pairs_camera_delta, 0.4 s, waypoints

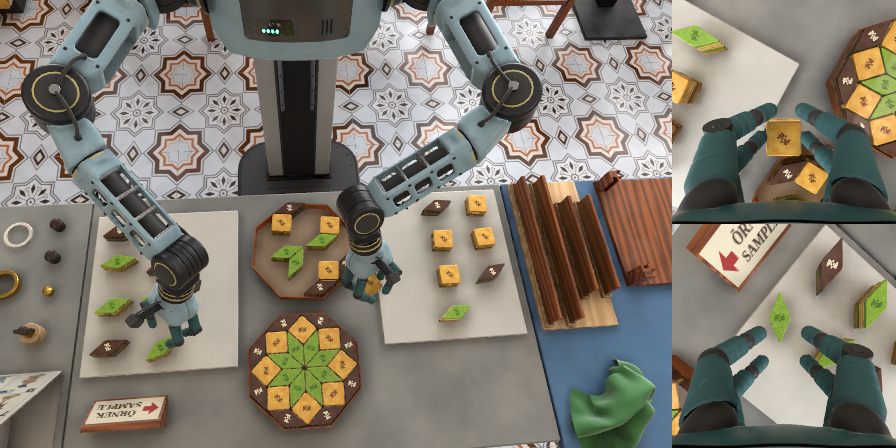R -319 198 955, -32 62 72, -71 -66 25, 35, tips 19 -26 131, 19 26 131, -19 26 131, -19 -26 131. L 77 128 997, 16 68 71, -84 47 -26, 17, tips 19 19 129, 19 -15 128, -19 -27 131, -19 27 131. Base. Camera 1808, 6 -41 -91

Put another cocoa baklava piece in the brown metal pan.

R: position x=-116 y=+32 z=-16 rotation rx=-0.3 ry=-0.6 rz=-0.3 grip=+1 thumb thumb_x=+0 thumb_y=+0 thumb_z=-1 index index_x=+0 index_y=+0 index_z=-1 middle middle_x=+0 middle_y=+0 middle_z=+0 ring ring_x=+0 ring_y=+0 ring_z=+1 | L: position x=-115 y=-18 z=+6 rotation rx=+0.2 ry=-4.2 rz=-8.6 grip=-1 thumb thumb_x=+0 thumb_y=+0 thumb_z=+0 index index_x=+0 index_y=+0 index_z=+0 middle middle_x=+0 middle_y=+13 middle_z=-3 ring ring_x=+0 ring_y=-12 ring_z=-3 | base forward=+0 left=+0 turn_left=+0.0
